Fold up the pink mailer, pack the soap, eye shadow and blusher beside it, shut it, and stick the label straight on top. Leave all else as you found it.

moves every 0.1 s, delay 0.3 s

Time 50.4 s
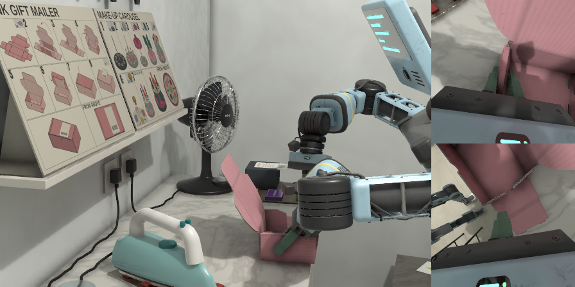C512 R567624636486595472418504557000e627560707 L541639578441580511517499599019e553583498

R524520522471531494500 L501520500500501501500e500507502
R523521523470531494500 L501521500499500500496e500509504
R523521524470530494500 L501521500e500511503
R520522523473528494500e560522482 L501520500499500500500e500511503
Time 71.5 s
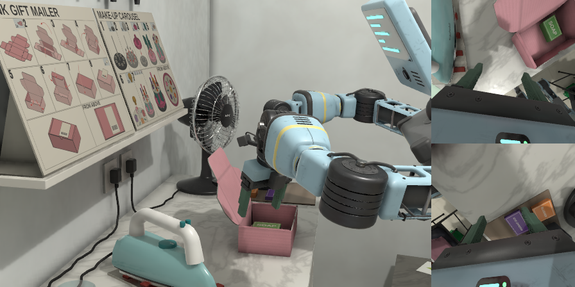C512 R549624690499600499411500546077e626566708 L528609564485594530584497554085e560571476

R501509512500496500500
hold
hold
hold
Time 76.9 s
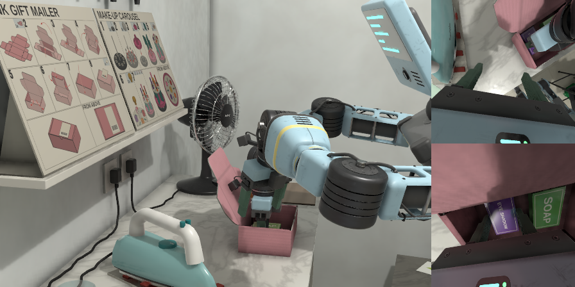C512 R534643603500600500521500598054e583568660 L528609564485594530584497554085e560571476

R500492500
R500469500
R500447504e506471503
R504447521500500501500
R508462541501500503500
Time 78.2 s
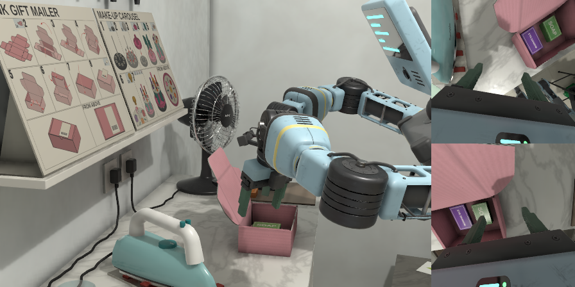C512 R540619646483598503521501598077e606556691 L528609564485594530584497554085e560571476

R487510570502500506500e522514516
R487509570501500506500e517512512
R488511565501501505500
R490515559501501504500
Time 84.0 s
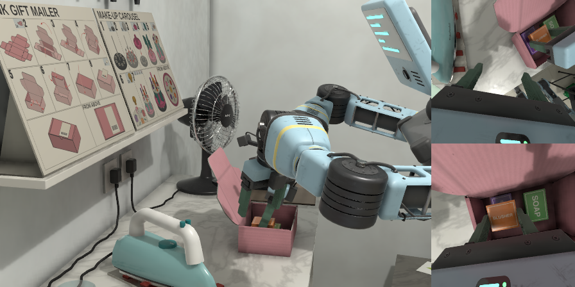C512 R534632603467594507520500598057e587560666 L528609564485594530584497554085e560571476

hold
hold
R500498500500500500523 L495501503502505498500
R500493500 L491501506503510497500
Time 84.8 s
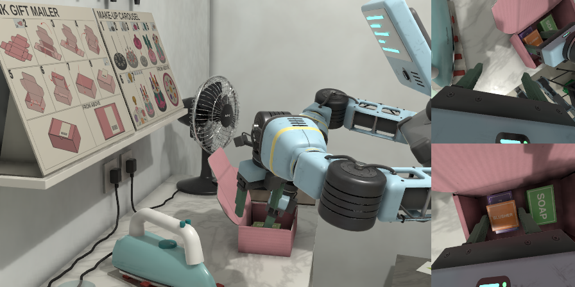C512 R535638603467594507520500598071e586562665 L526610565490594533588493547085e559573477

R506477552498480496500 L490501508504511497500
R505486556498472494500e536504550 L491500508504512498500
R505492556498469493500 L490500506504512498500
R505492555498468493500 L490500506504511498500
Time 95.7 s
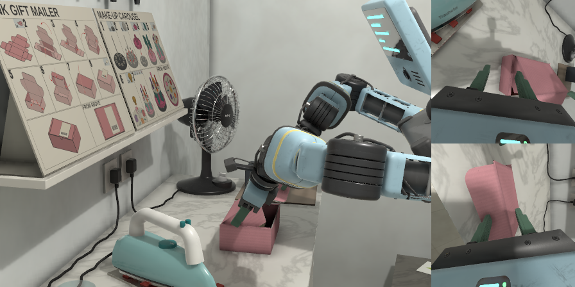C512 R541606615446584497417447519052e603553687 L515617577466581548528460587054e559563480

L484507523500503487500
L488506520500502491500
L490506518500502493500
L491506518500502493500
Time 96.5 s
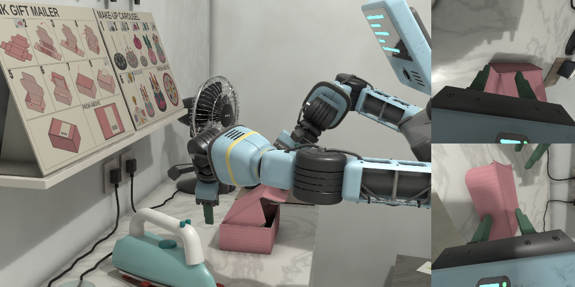C512 R540606615446584497417447519052e603553687 L500622594507587548520452585054e552574515

L519526552505501502500
L517523546505500502500
L510513527
hold
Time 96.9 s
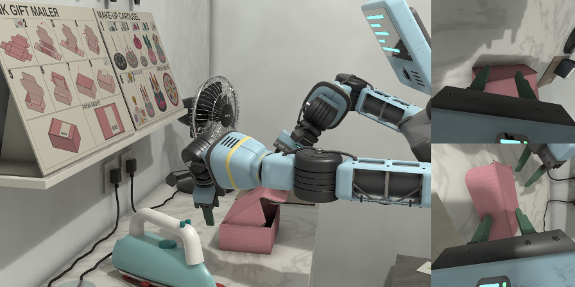C512 R540606615446584497417447519051e603553687 L502628609513585550519448583054e556580534

hold
hold
L500500500
hold
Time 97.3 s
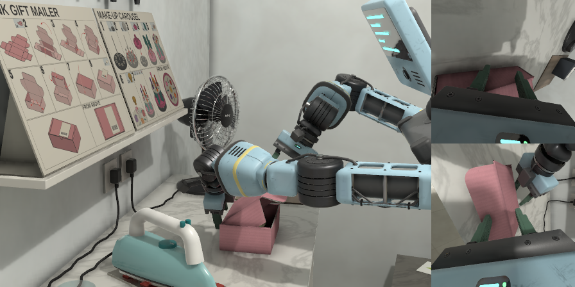C512 R540606615446584497417447519052e603553687 L507634621512583554520445581054e558584541

R500502500500501500500 L502501499500500499500
R500505501500502500500 L505503499499501498500
R497512501 L505504499499501498500
R491520502 L502502500499501499500
R484523504
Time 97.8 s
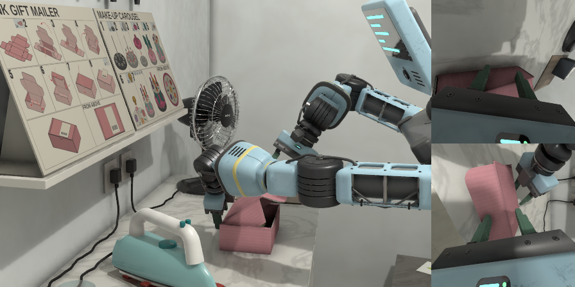C512 R541606615446584497417447520051e603553687 L507634621512583554519445581054e558584540

R479521505
R484517504
R494514502
R500512501
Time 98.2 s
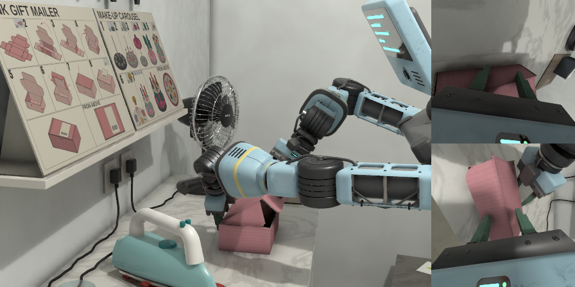C512 R538613616446584498417448521052e601557686 L508635621514584553519445581054e559584541

R501512501
R501511501499500496500
R500507501498500489500e498500498
R500505500497499485500e497498496 L501500500
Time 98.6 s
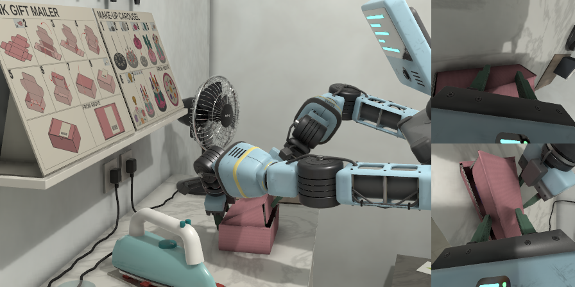C512 R534618616446584498417448521052e599560686 L508635621514584553519445582054e559584541

R500505500497499484500e495500494 Le499496498
R499505500497499488500e496503496
hold
hold
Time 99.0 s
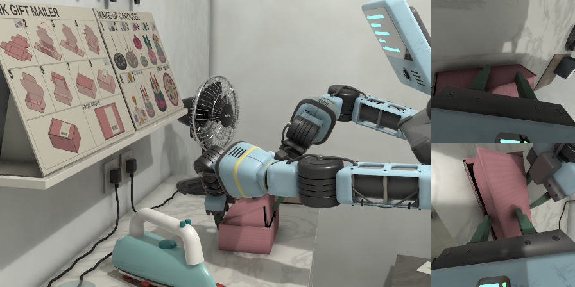C512 R535621616457590495411459521053e598561685 L508635621514584553519445582054e559584541

hold
R501504500500500498532
R504505499499500496500
R508507497499500495500
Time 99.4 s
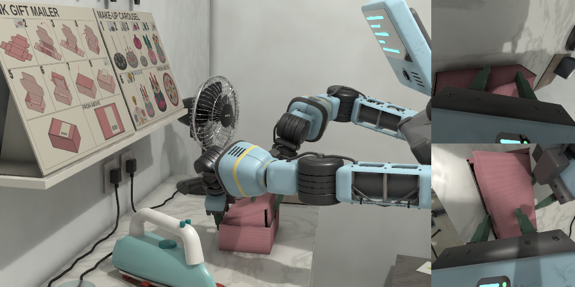C512 R535622616467594493407469522053e597561684 L508635621514584553519445582054e558583541

R511508497499500495500
R510512497
R506516499
R503517500
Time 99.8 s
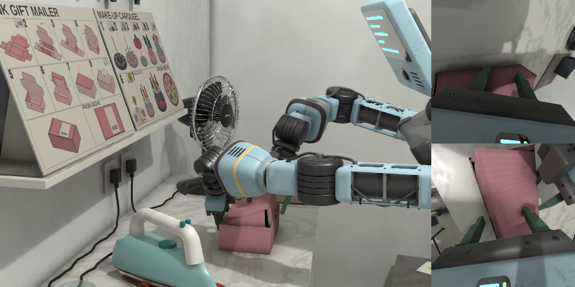C512 R537624616471595492406473522085e597562684 L509635621514584553519445582054e558583541

R502515500 L499499500
R501504500 L494494501501498502500
R502490503500500500500e505492504 L490486501502499505500
R508474519501500506500e520484519 L490468491499509510500
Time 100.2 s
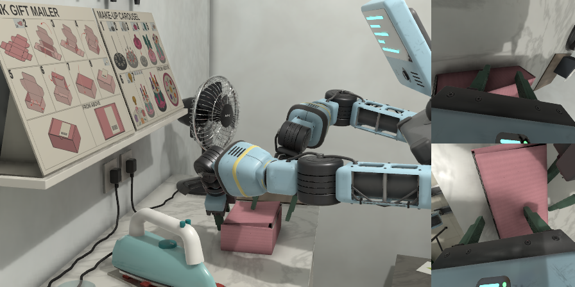C512 R540629615473596492406475522085e597565684 L509635621514584553519445581054e558583541

R516464539503501513500e539483537 L493454480494521515500
R523472555505501518500e553492546 L497461478491531519500
R525486564507502520500e563505549 L501478482491538520500
R525496569507502521500e572518546 L502488483491540519500
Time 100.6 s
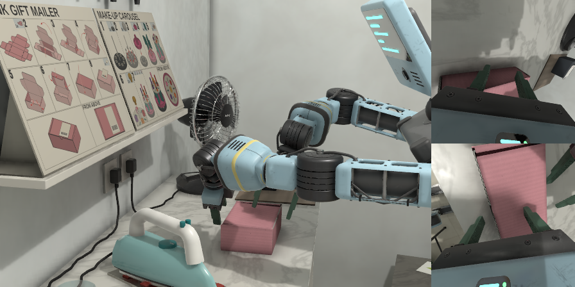C512 R541625618469595493407472522085e600562687 L505628620510584553527447580054e558579540

R525497569508502522500e580523540 L501487483491540519500
R526498567507501519500 L502487484492538519500
R526498565505500517500 L502488486493536519500
R524498563505500517500 L500492490496524513500
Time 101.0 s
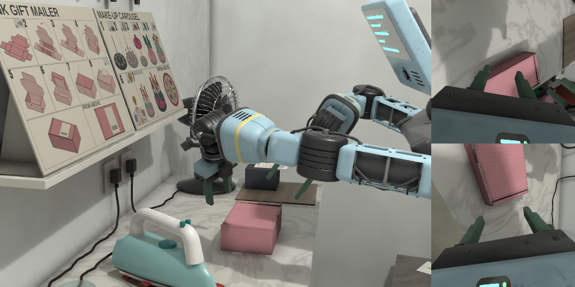C512 R551617645443582501420444520085e627564708 L505616611508593536576471558054e559569541

R523498560505499519500 L500497496
R522499562506501521500 L500500499500501501500
R522500566508505521500 L500500501500500500500
R518504567508507517500
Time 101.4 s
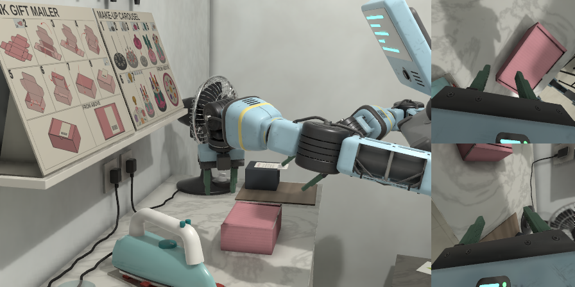C512 R562616673423563508438423514085e665577717 L506611606499597525599498515054e557564534

R511509566505504511500
R506512566502501508500e516508491
R505513565501500507500e507510495
R503511559501500505500e500509499
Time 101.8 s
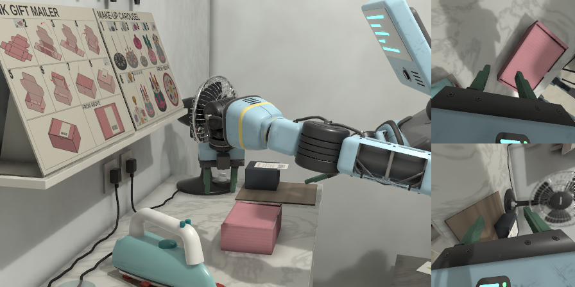C512 R571616701409537517464407508085e695585709 L505610605498597525599498514054e557564534

R499508546501500503500
R495503530
R497501514
hold
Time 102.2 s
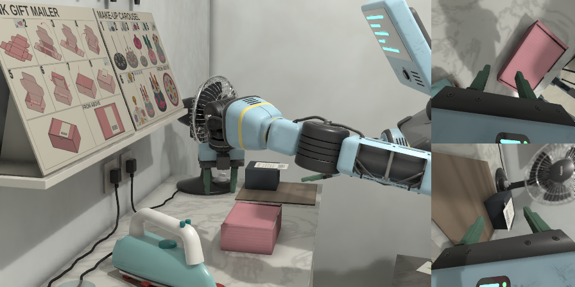C512 R573622728406528518473404506085e699588707 L505611605498597525599498514054e557564534

hold
hold
R490500503500500500460 L500500500500500500460
R480500506500500500460 L500500500500500500460
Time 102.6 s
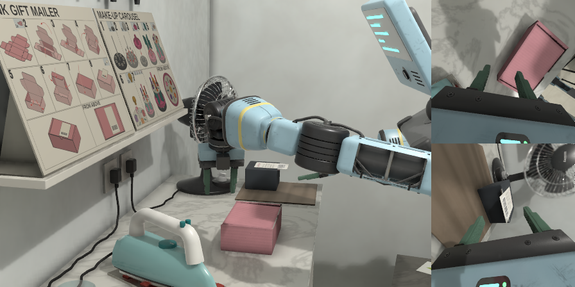C512 R572623736405526518474404505085e697588708 L505611605498597525599498514054e557564534

R476500507500500500460 L500500500500500500460
R479501506500500500460 L500500500500500500467
R487500504500501500460
R496499502500501500461 L500500500
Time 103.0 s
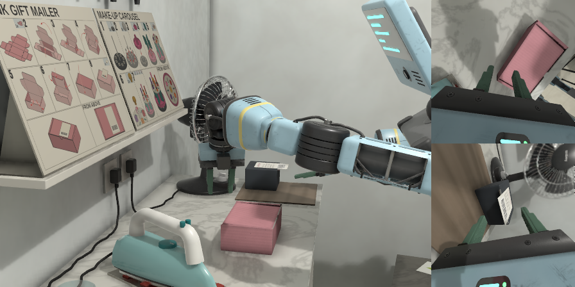C512 R568622737405526518474403505068e693589710 L505611605498597525599498514033e557564534

R500500500500500500500
R501500500
R500494500
R501489500
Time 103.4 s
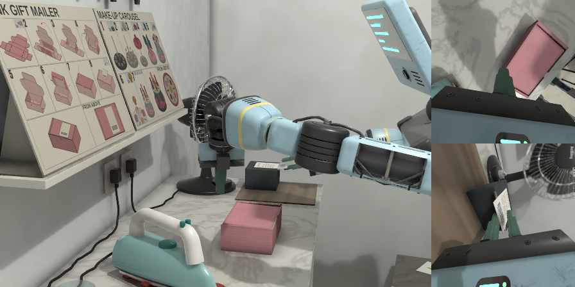C512 R562622739405526519474403505010e687589712 L505611605498597525599498514000e557564534

R502482500
R503476500
R503472491
R501471477e510489497
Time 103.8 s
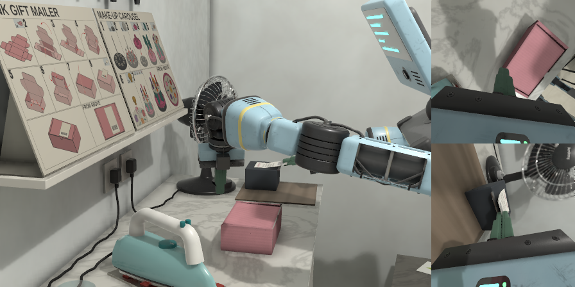C512 R562621739405526519474403505000e687587712 L505611605498597525599498514000e557564534

R495477460e505498498
R486488446
R479496437500501500500
R476498432
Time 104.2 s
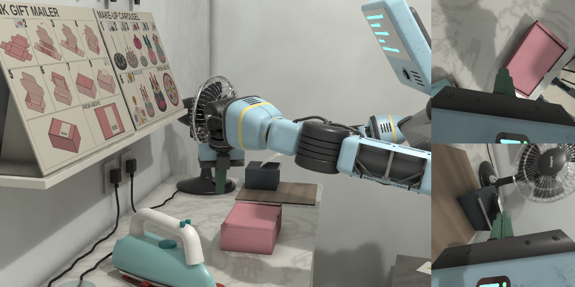C512 R563609735405526519474403505000e690580712 L505611605498597525599498514000e557564534

R476499431500501501500
R476499431
R477501431500501500500
R479501431e428491501
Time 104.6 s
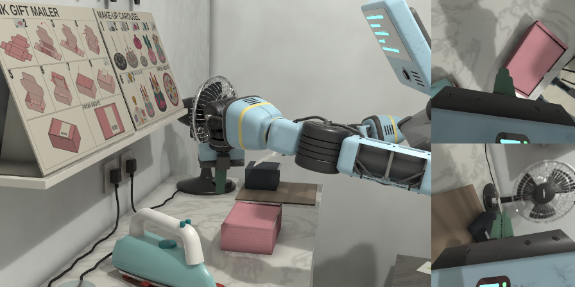C512 R555606709406527520474404506000e682581714 L505611605498597525599498514000e557564534

R481502431e422490493
R483501430
R485504431
R487504434e424501467
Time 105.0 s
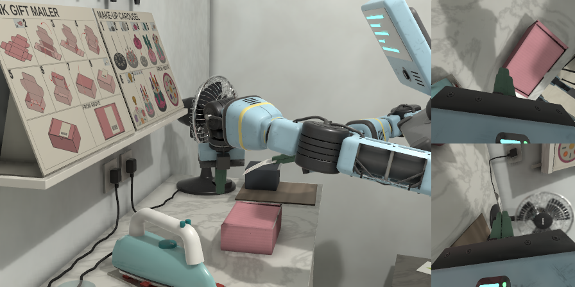C512 R546606678406526520475403506000e656578717 L505611605498597525599498514000e557564534

R490505437e431502462
R493506440e439505458
R495507443e447508456
R496507444e452508451
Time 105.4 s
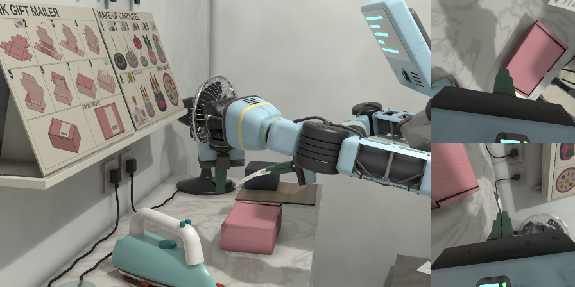C512 R539607649406526521475403506000e622577707 L505611605498597525599498514000e557564534

R497506454
R498503476
hold
hold
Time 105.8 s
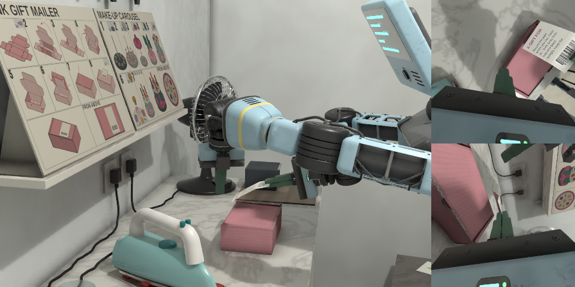C512 R537610623406526521475403506000e598580687 L505611605498597525599498514000e557564534

R500500500
R500503500 L503502505
R500511501 L511505516500500501500
R501518502 L518508525500500502500
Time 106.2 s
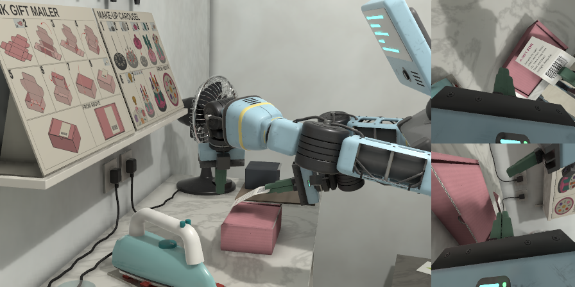C512 R537611617406526521475403506000e593581682 L505611606498597525599498514000e557564534

R504520501 L520509528501501502500
R506520499 L519516527501501502500e504503511
R506519498 L519530524
R504514499 L516535519
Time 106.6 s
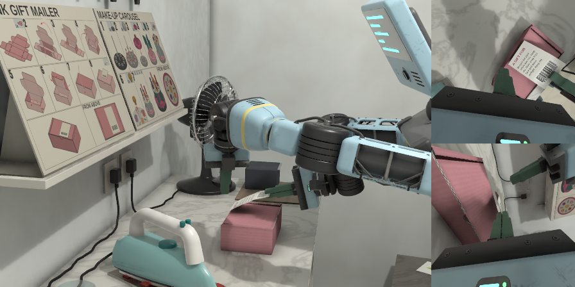C512 R537615618406526521475403506000e594584682 L510612611497597525599500514000e558565537

R502507500 L508526509
L502514502
L500511499
L500509500
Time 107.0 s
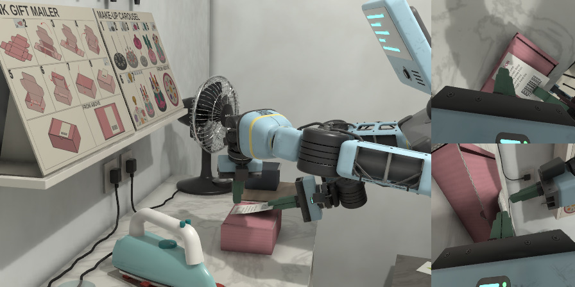C512 R539623617406526521475403506000e594589681 L517623622496597526599501513000e559569541

hold
hold
R500500500500500500513
hold
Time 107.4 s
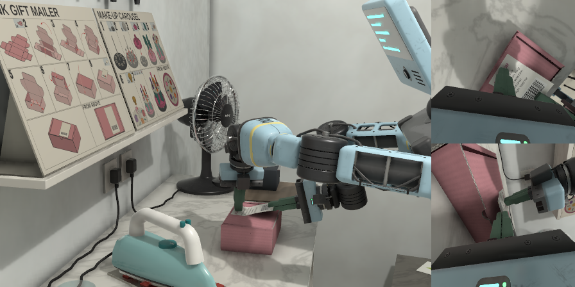C512 R539623617406526521475403506000e594589681 L518627622495596526599501513000e559572541

hold
R503500500
R516500497
R529502494e496505494
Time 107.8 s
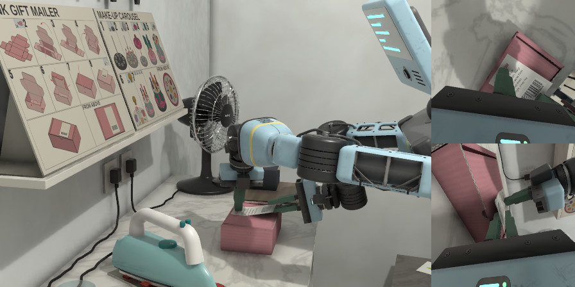C512 R539623617406526521475403506013e594589681 L518627622495596526599501513000e559572541

R521511495
R506520498 L502505499
R497517501 L513506497e496495489
R495508502 L527506494
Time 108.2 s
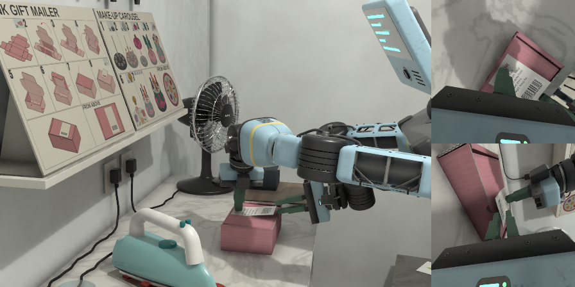C512 R546623616406526521475403506013e593590680 L518627622495596526599501513000e559572541

R496502501 L535507491
L537507492499500499500
L537507492
L534507492e497495487
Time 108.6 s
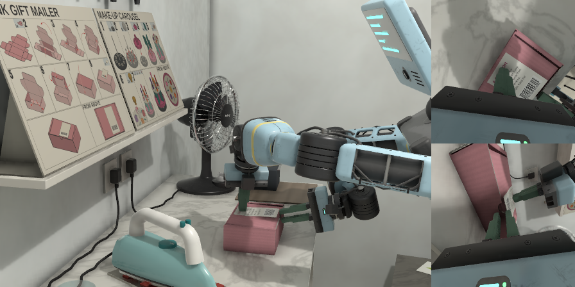C512 R547629615406526521475403506013e593594679 L523628621494596526599502513000e557570537

R498500501 L523507494e499495491
L511506497e500499498
hold
hold
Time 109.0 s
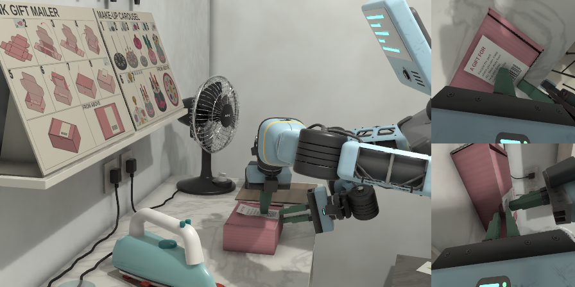C512 R547629615406526521475403506013e593594679 L537628618493596526599503514000e555566529

R508496499500500500527 L503493500499500498540
R516489500500500499500 L503480497
R513480518498500491500 L497469482501496500500
R505474538496501482500 L494468465502491500500e498479464
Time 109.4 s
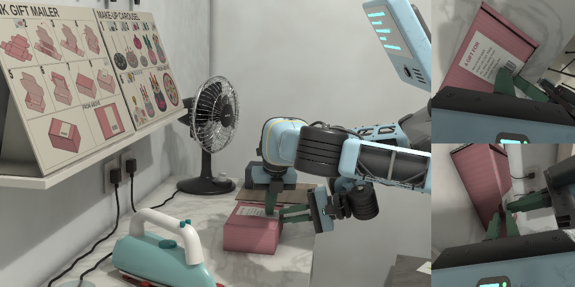C512 R547629615406526521475403506013e593593679 L539628617494596526599503514000e555565528

R508474541496503476500 L494473464501491500500e499482464
R516476535497506474500e529470531 L495480472501493500500e502487472
R521478532498507473500 L496484477501494499500e502489476
R521480529499506475500 L495482475501493499500
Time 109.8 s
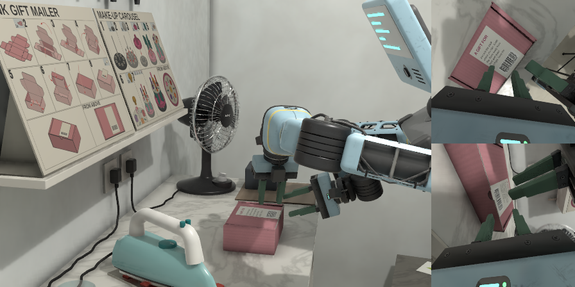C512 R551622623410539520462408508040e600586688 L538618610493596527598502520040e555559520

R513487517499504485500 L494476467501491500500
L493473463501491500500
L496483475500494500500
hold
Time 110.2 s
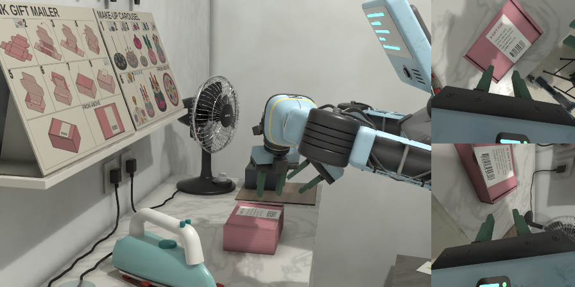C512 R558613636430567525435426515040e611574700 L537610600491596527596501529040e556554508

hold
hold
L504512516500505500460
L508523533499509500500e494510532
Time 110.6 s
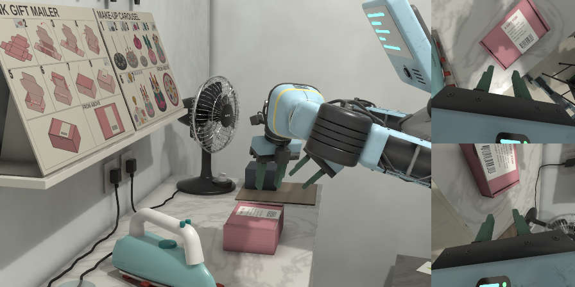C512 R560611639437573526429432517040e612573700 L535602588488595527592501539040e557551498

L510528542498511500500e495510541
L510527541498511500500
L510527539499510500500
L510528537499509500500
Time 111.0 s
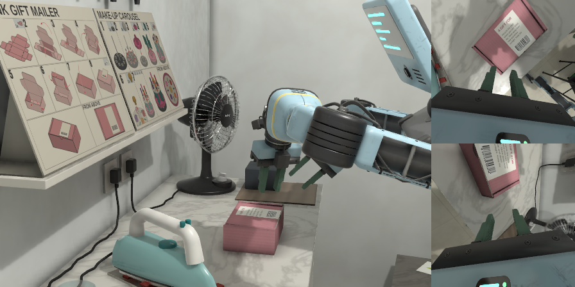C512 R560611639437573526429432517040e612573700 L536607595490596527595501532023e556553505

L508527530499507500500
L505526520
L502519509e501507508
L500512502
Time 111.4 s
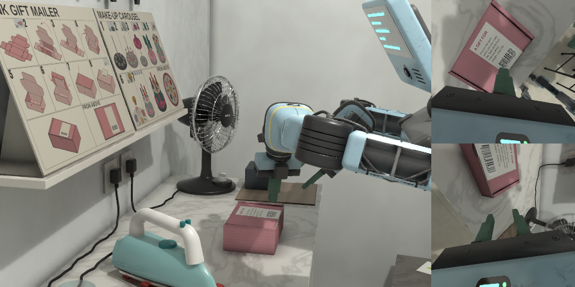C512 R560611639437573526429432517040e612573700 L540619612494596526598501518000e555560522

L500509500
L500510500
L500505500
L500505500500501500500
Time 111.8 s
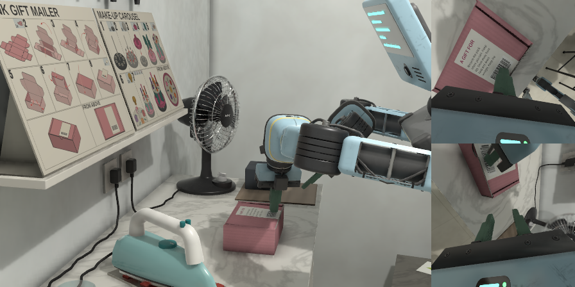C512 R560611639436573526429432517040e612572700 L542627618495597526599501515000e555564528

hold
hold
L500493500
L499480497500499500500
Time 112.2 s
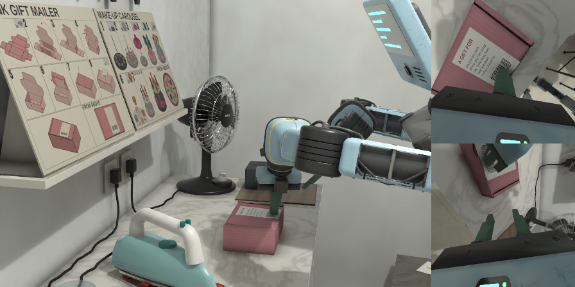C512 R560611639437573526429432517040e612572700 L542628617495596526599502514000e555565528

L495469482501495500500
L491466464501491500500e499477462
L488466455502489500500e500477454
L489467454502489499500e502482454
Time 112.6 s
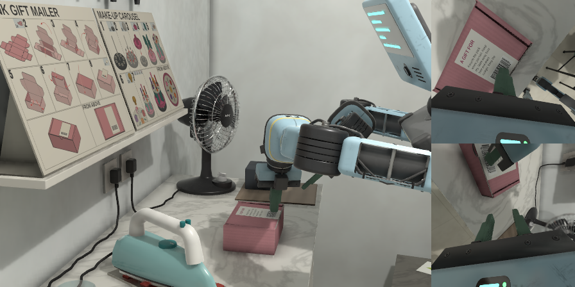C512 R560611639437573526429432517040e612572700 L542625617495597526599502514000e555563528

R500499500500500500500 L489466455502489500500e505482456
L490472458501490500500e507486460
L493481474500494500500
L498494491
